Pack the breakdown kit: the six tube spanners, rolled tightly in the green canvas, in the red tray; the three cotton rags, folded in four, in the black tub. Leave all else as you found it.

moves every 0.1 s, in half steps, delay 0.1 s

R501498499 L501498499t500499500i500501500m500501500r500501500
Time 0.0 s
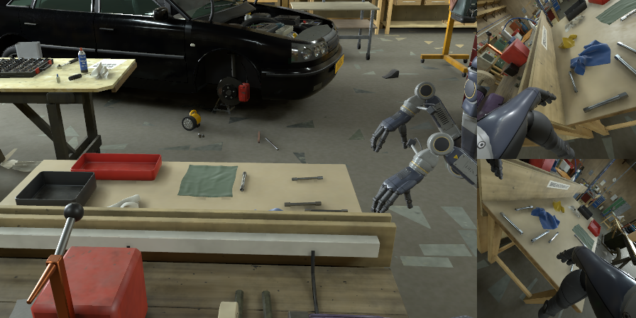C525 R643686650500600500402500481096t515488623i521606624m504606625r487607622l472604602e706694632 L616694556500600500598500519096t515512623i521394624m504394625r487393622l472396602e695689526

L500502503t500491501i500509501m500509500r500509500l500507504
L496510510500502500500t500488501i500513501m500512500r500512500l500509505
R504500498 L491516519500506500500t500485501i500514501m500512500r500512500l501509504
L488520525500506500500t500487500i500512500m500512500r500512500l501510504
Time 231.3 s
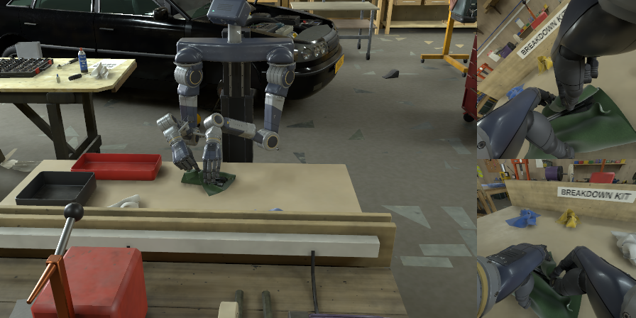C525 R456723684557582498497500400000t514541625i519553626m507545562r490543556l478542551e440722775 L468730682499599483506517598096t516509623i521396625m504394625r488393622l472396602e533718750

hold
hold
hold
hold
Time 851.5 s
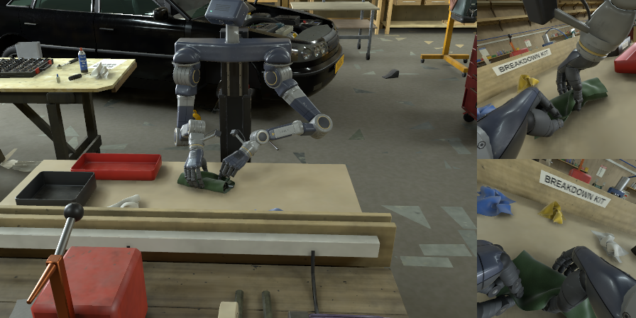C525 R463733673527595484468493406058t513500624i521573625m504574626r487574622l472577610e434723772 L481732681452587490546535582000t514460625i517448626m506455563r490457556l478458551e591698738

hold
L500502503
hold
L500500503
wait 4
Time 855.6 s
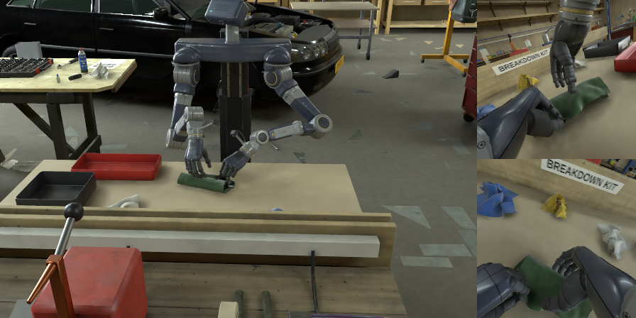C525 R465721675533594506467517407056t513502625i521573625m504573626r487573622l472577610e428717751 L481733682452587490546534582000t514460625i517448626m506455563r490457556l478458551e591698738

hold
hold
R499500501
hold
R499500501
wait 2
Ri500507500m500506500r500507500l501505500
Ri500508501
Ri500508500m500506500r500507500l500505500
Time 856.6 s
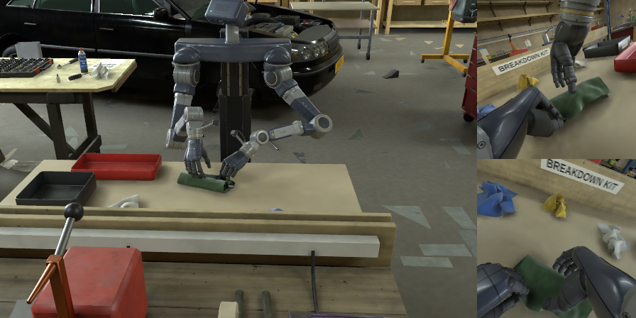C525 R465721675533594506467517407061t513502625i521578625m504578626r487578622l473581610e428717751 L481733682452587490546534582000t514460625i517448626m506455563r490457556l478458551e591698738

Rm500504500r500504500l500503500
hold
hold
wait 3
R499500501499500501500
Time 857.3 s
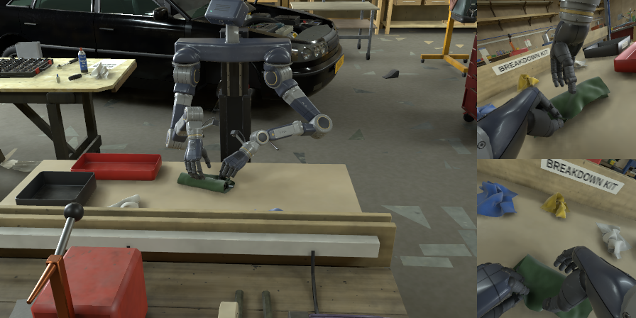C525 R465721675533594506467517407065t513502625i521582625m504581626r487582622l473584610e428717751 L481733682452587490546534582000t514460625i517448626m506455563r490457556l478458551e591698738

R500504500496500502500
R500508500493500502500
R500510500493500502500
R500510500493500502500
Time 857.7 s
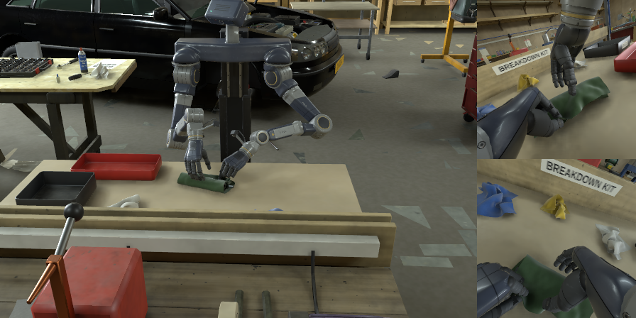C525 R465723674532595502467513406065t513502625i521582625m504581626r487582622l473584610e429718754 L481733682452587490546534582000t514460625i517448626m506455563r490457556l478458551e591698738

R500510500493500502500
R499510501493500502500
R500510503494500503500
R501510501494500503500
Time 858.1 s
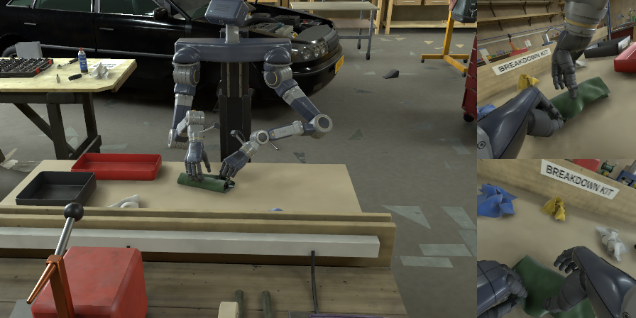C525 R465725674530595498467508406065t513502625i521582625m504581626r487582622l473584610e430720758 L481733682452587490546534582000t514460625i517448626m506455563r490457556l478458551e591698738

R501510501
R499510501496500502500
R499510501496500502500
R500510503496500502500
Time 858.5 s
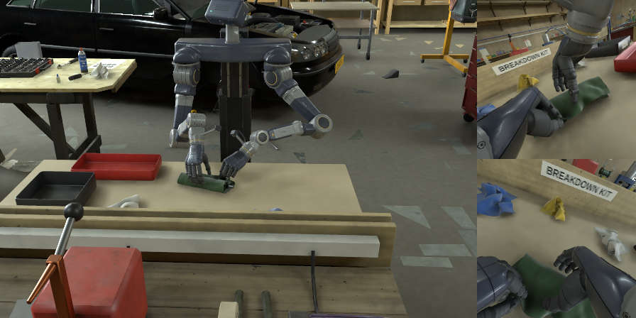C525 R465728674529596495467505406065t513502625i521582625m504581626r487582622l473584610e431721761 L481733682452587490546534582000t514460625i517448626m506455563r490457556l478458551e591698738

R500512503
R501510501497500500500
R501510501496500502500
R500510503496500502500
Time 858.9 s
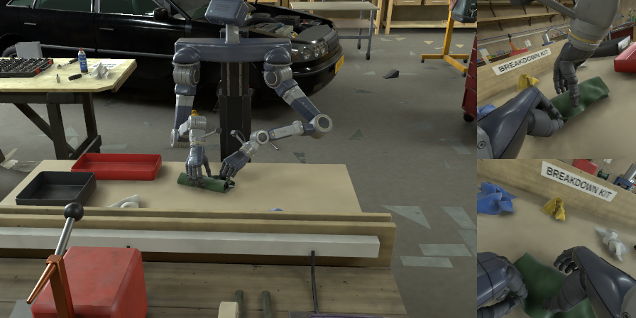C525 R465730674528596493467502406065t513502625i521582625m504581626r487582622l473584610e432721764 L481733682452587490546534582000t514460625i517448626m506455563r490457556l478458551e591698738

R500510503
R502510504497500500500
R500508503
R500504503497500500500
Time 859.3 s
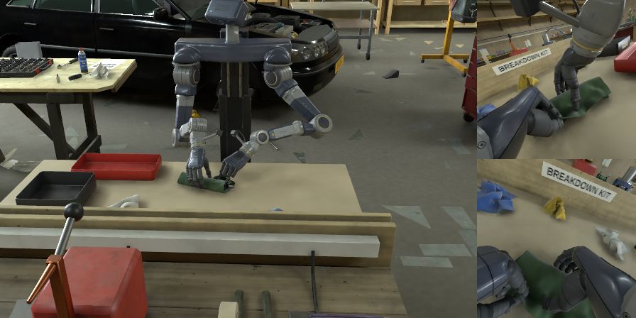C525 R465732674528596491467500405065t513502625i521582625m504582626r487582622l473584610e433722767 L481733682452587490546534582000t514460625i517448626m506455563r490457556l478458551e591698738

R500504503
hold
hold
hold
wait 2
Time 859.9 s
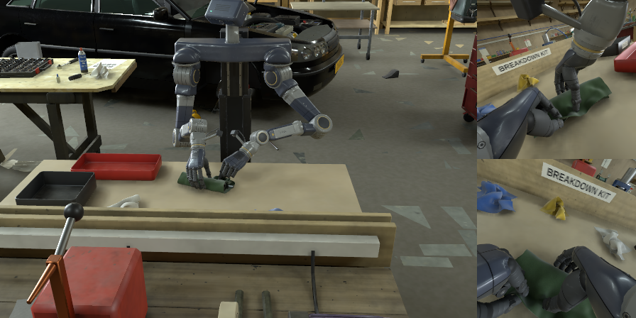C525 R465733674528596490467500406065t513502625i521582625m504582626r487582622l473584610e433722768 L481733682452587490546534582000t514460625i517448626m506455563r490457556l478458551e591698738

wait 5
Ri500494500m500494500r500493500l498497500
hold
Ri500494500m500494500r500493500l499497500
Ri500495500m500494500r500494500l501497500
